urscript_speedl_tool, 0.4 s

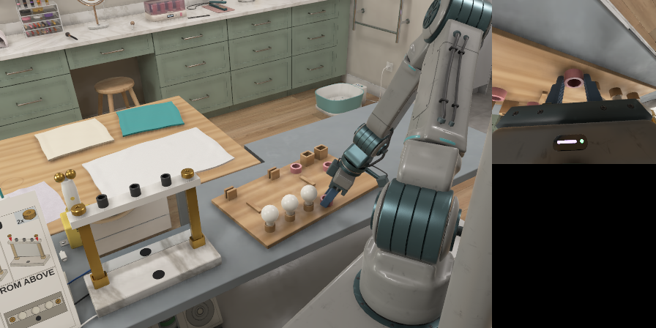R 186 726 1006, -42 89 17, -38 0 -92, 35. Camera 759, -3 51 86, 100 5 0

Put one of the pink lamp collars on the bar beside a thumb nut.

speedl(in_tool([-0.066, -0.001, -0.129, 0.00, 0.00, 0.00]), a=5)
rq_move(197)
